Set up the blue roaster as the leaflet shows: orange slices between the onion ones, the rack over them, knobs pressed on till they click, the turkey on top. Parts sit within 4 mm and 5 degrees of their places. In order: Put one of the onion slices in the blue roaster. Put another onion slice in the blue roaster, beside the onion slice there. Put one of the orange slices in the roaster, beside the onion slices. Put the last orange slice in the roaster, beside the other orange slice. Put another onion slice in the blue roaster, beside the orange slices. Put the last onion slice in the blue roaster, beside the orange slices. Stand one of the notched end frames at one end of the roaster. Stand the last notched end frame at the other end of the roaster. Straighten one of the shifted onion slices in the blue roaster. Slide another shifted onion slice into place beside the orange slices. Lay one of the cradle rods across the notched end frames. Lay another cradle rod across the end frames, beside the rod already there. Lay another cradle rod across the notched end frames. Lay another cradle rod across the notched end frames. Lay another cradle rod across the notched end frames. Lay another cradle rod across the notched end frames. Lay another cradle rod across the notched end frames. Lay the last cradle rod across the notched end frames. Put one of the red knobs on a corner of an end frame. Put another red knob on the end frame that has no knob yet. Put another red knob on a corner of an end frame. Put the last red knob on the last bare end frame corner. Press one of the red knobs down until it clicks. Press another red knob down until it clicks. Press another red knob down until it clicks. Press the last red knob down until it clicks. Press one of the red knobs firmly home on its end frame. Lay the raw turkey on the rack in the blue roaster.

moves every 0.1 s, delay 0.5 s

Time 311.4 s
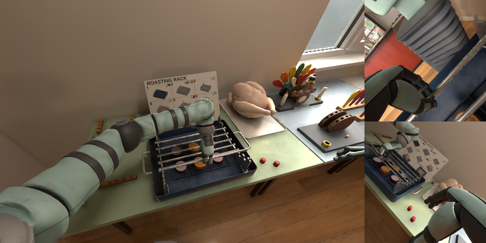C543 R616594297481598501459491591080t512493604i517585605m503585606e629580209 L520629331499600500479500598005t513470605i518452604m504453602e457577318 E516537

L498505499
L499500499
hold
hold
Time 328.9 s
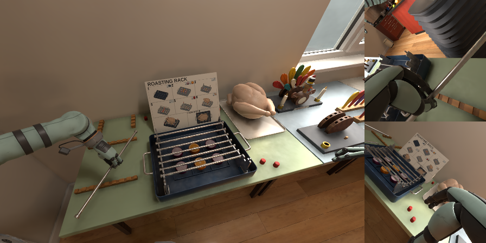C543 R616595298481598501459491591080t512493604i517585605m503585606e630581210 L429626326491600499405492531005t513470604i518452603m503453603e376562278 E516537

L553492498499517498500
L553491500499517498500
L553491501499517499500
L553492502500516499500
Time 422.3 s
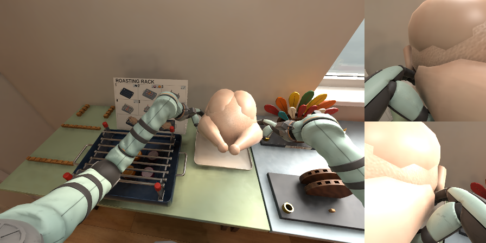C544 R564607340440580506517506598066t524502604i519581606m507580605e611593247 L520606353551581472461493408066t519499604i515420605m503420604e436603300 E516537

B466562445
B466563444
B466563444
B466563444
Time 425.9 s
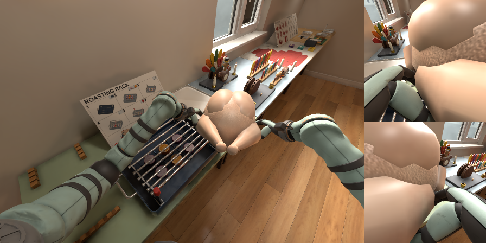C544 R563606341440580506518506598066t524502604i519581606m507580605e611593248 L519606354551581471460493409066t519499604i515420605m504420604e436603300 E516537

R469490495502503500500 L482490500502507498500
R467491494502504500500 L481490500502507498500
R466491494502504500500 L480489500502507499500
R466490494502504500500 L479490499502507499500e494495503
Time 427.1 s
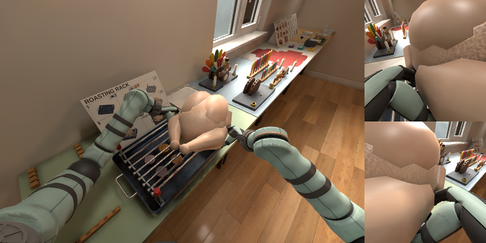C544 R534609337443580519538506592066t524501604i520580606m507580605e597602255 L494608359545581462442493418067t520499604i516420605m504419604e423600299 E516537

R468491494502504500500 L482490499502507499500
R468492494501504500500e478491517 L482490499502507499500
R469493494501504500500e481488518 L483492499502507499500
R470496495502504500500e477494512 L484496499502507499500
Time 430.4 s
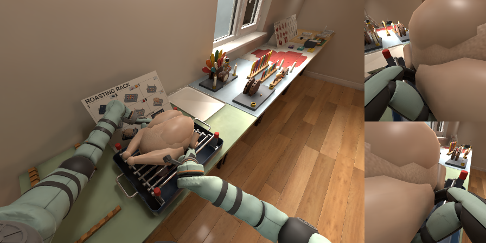C543 R496633334452580536562502579067t526501604i522580606m507582605e567610262 L463632367534581453422496437069t523500604i517420605m504418604e420597301 E516537

Rt504500499i505499500m508504498 Lt504504499i500503500
Rt506499500i504500501m505503499 Lt504505499i500500499
Rm502501500
Rm499500500 Li500500499
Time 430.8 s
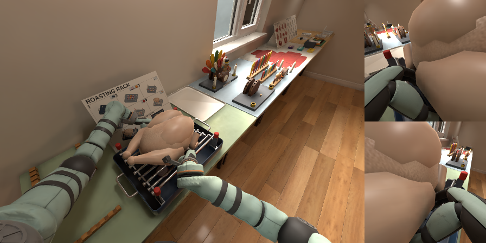C543 R497633334454582534560500580066t523502604i514582605m499579606e567610263 L462633368535582455421499438063t519494605i518418605m503420606e421597302 E516537

Rt501500500 Li500501500
R501497498m499499500 Li500500501
R502496498 L501496498i500499500
hold
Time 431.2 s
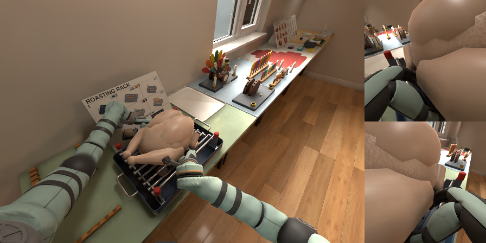C543 R497633333456583534561500580066t524503604i517581605m505581605e566610263 L461633368535583456421500439064t520496605i517420606m503419606e421597303 E516537

hold
hold
R504493495500499499500e505497503 L497494500502499502500i501500500
R508487491499498497500 L494491502504499503500
R512481488497499496500 L493488504505499504500
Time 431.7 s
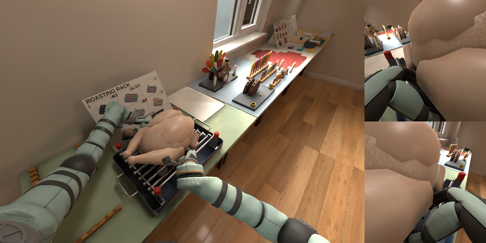C543 R497633333456583534561500580066t526502604i517581606m504581605e566610263 L461633368535583456421500439066t521498605i518419606m503419606e421597303 E516537

R514474486497500496500 L492485506506499505500
R512463487497500495500e493501499 L490478507509500506500i499500500
R511454488496500495500e484500503 L489469508510500508500
R513450488496500495500e477501502 L489459509511500509500e492487505
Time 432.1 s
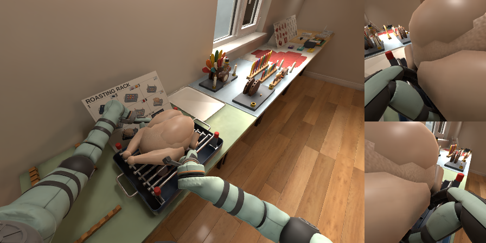C543 R498631332456583533560500580066t526502604i517581606m504581605e567610263 L461632369534584457421500438066t521498605i518419605m503419606e420597302 E516537

R517452489497500496500e480499503 L490452507511500509500
R530465490e500499500 L489449501509500507500
R543481490e517504493 L487452493507500505500
R551491490500501499500e529506489 L484464476
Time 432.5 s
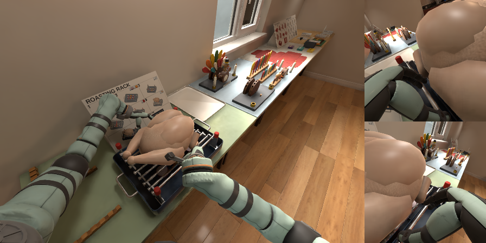C543 R503620327461587529559499581066t526502604i518581606m504581605e567611262 L457626372528590466422500438066t521498605i518419605m503419606e416595302 E516537

R553497490e544500490 L481478461501500501500
R552498491e550496488 L479484455
R550498492e544496484 L480486456
R540498493 L484490464
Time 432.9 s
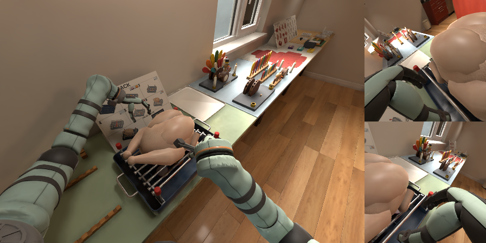C543 R515601322465590525559500581066t526502604i518581606m504581605e562611262 L450605375515597482422500437066t521498605i517419605m503419606e411588304 E516537

R529498495 L490493474
R516499498500500499500 L495496487
L498498496
hold
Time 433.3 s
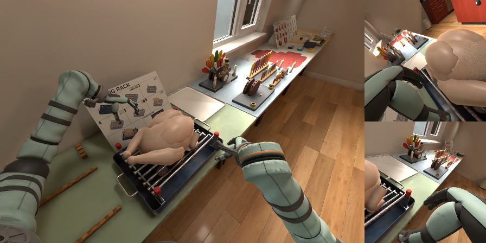C543 R537600319465590526559500581066t526502604i518581606m504581605e580612256 L441595359513598486422501437066t521498605i517419605m503419606e397586294 E516537

hold
R500498498
hold
L501499498
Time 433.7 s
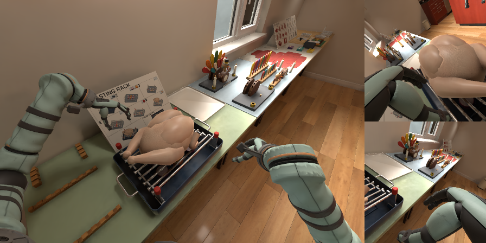C543 R548600318466590526559499581066t526502604i518581606m504581605e590612251 L437593351513598485422501437066t521498605i517419605m503419606e388585286 E516537

hold
hold
hold
hold
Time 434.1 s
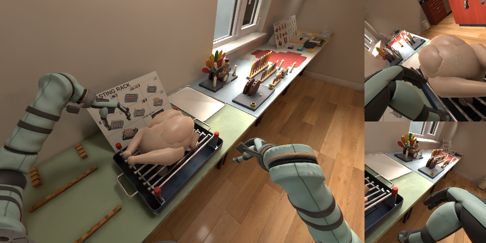C543 R547600317466591526559499581066t526502604i518581606m504581605e590612251 L437593351513598484422500437066t521498605i517419605m503419606e388585285 E516537

hold
hold
hold
hold
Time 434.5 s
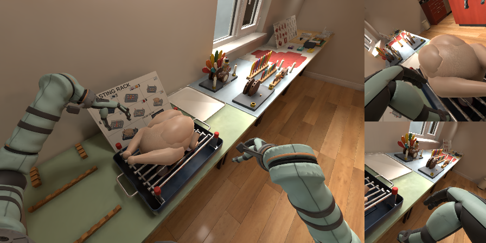C543 R547600317466591526559499581066t526502604i518581606m504581605e590612251 L437593351513598484422500437066t521498605i517419605m503419606e388585285 E516537

hold
hold
hold
hold
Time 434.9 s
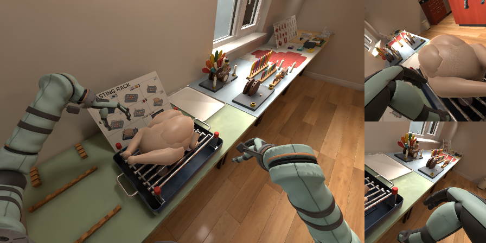C543 R547600317466591526559499581066t526502604i518581606m504581605e590612251 L437593351513598484422500437066t521498605i517419605m503419606e388585285 E516537

hold
hold
hold
hold
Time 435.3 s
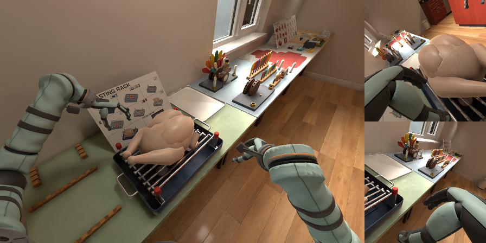C543 R547600317466591526559499581066t526502604i518581606m504581605e590612251 L437593351513598484422500437066t521498605i517419605m503419606e388585285 E516537

done
